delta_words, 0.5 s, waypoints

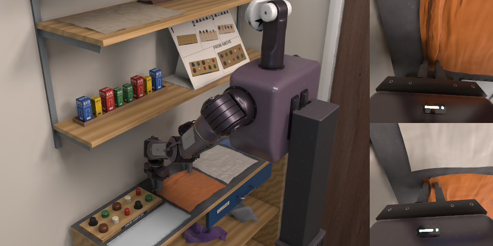R -2 1133 1751, -1 100 0, 77 1 -64, 16. L -136 1133 1597, 0 100 0, 76 0 -65, 17. Base. Camera 1966, -1 45 89, 100 1 0

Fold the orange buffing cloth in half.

R right 7 down 2 near 6 tipaway 0 close 16 L right 6 down 1 near 7 tipaway 0 close 11 B500500500
